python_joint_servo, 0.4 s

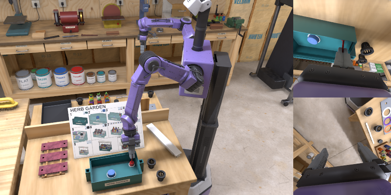R joints 140 81 49 114 -41 -116 69, 429 -385 312, 0 0 -100, 0 100 0, 94. L joints 129 21 -20 112 -56 -28 152, 350 509 90, -16 39 -91, -93 -38 0, 4. Torso joints 833. Base. Camera 187 1414 1152, 9 -81 -59, -99 -14 4
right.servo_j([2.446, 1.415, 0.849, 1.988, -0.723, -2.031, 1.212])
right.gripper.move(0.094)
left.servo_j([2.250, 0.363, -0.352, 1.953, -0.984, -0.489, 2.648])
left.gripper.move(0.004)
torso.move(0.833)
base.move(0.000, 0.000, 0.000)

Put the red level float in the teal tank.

right.servo_j([2.446, 1.415, 0.849, 1.988, -0.722, -2.032, 1.212])
left.servo_j([2.248, 0.360, -0.352, 1.955, -0.987, -0.484, 2.651])
left.gripper.move(0.023)
